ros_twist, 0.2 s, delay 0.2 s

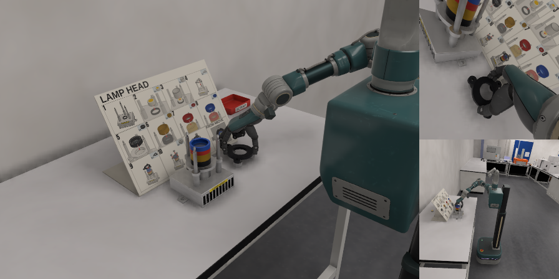R 503 -131 37, 1 0 -100, 82 58 1, 76, tips 15 1 124, 24 92 125, 6 93 125, -10 42 56, -22 41 51. Base. Camera -158 661 643, 62 -62 -48, -72 -69 -4

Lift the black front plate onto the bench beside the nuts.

twist: {linear: {x: -0.001, y: -0.002, z: 0.000}, angular: {x: 0.00, y: 0.00, z: 0.00}}
gripper: {position: 0.069}
thumb: {thumb_x: -0.005, thumb_y: -0.101, thumb_z: 0.002}
index: {index_x: 0.005, index_y: 0.049, index_z: -0.001}
middle: {middle_x: -0.001, middle_y: 0.047, middle_z: 0.004}
ring: {ring_x: 0.000, ring_y: 0.000, ring_z: 0.000}
little: {little_x: 0.000, little_y: 0.000, little_z: 0.000}
cmd_vel: {linear: {x: 0.000, y: 0.000}, angular: {z: 0.00}}
